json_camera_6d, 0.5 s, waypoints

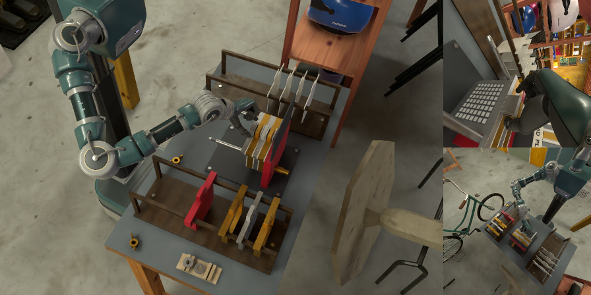R 94 -70 1329, 55 63 55, 38 -77 51, 34, tips 15 13 125, 16 81 126, 6 43 73, -10 40 65, -22 40 57. Base. Camera 2048, 0 -57 -82
{"arm": {"position": [0.094, -0.070, 1.329], "rotation": [-0.746, 0.069, 0.662, 0.379, -0.773, 0.508], "gripper": 0.034, "thumb": [0.015, 0.013, 0.125], "index": [0.016, 0.081, 0.126], "middle": [0.006, 0.043, 0.073], "ring": [-0.010, 0.040, 0.065], "little": [-0.022, 0.040, 0.057]}, "base": [0.000, 0.000, 0.000]}

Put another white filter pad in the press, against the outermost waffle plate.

{"arm": {"position": [0.102, -0.142, 1.336], "rotation": [-0.751, 0.055, 0.658, 0.385, -0.774, 0.503], "gripper": 0.034, "thumb": [0.015, 0.013, 0.125], "index": [0.015, 0.082, 0.126], "middle": [0.006, 0.043, 0.074], "ring": [-0.010, 0.040, 0.066], "little": [-0.021, 0.039, 0.059]}, "base": [0.000, -0.001, 0.000]}
